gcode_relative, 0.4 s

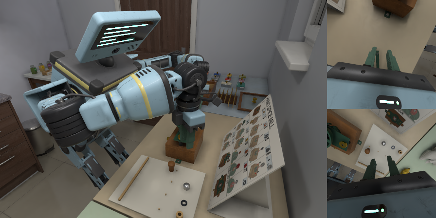R 575 -204 215, 0 0 -100, 72 -69 0, 32. L 495 238 110, 4 -33 -94, -99 -12 0, 30. Base. Camera 704 -645 577, -37 80 -48, 91 41 -3

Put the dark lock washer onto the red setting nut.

T1 G91 G1 X17.8 Y-58.4 Z-49.8 A0.1 B-0.3 C-25.9 S32.2
T2 G91 G1 X-19.0 Y69.9 Z-34.6 A15.9 B2.1 C11.3 S29.6
